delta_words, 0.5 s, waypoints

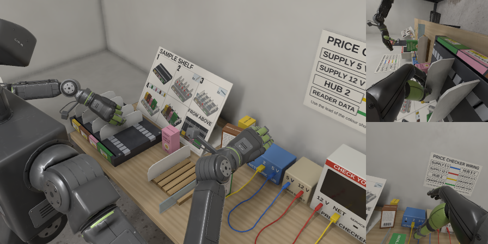R 174 625 718, 19 73 66, 75 -54 38, 96, tips 15 -12 123, 21 106 124, 4 106 125, -13 107 122, -28 104 102. L -242 796 1056, 58 69 43, -61 2 79, 0, tips 14 -40 124, 24 -54 125, 6 -53 125, -11 -43 56, -22 -42 51. Base. Camera 887, 0 61 80, 100 0 0

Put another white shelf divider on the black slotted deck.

R right 1t500500500r500500500 L up 8 tipaway 0 open 14t500508500i500491501m500492500r500502502l500501503 B500500500
